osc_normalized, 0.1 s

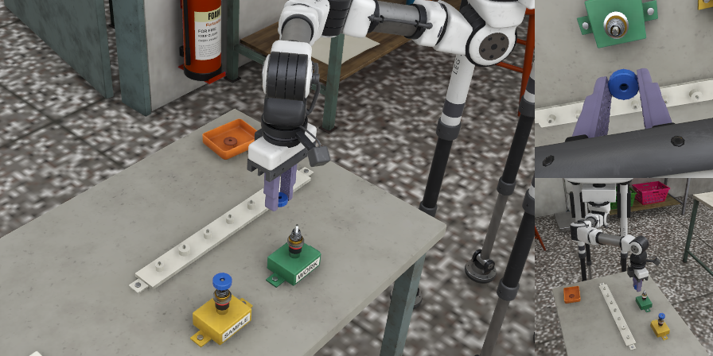R 813 203 129, 1 1 -100, 93 38 1, 27. Base. Camera 1287 1010 909, -38 -68 -62, -89 46 4

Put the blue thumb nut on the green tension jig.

[-0.029, 0.079, -0.014, -0.001, 0.000, 0.087, 0.99, 0.000, 0.000, 0.000]
